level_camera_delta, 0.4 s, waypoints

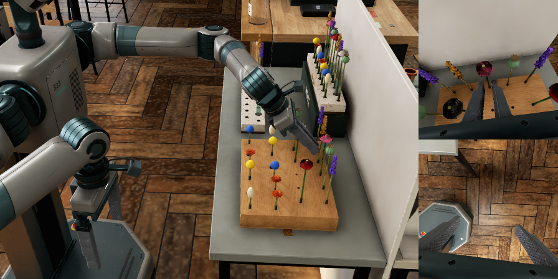R -231 739 671, 0 100 0, -17 0 -99, 128. L 287 775 1037, 64 76 -4, -7 0 -100, 17. Base. Camera 926, -1 58 81, 100 1 0

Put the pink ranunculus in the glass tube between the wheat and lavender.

R500500500500500500500 L527533501 B500500500
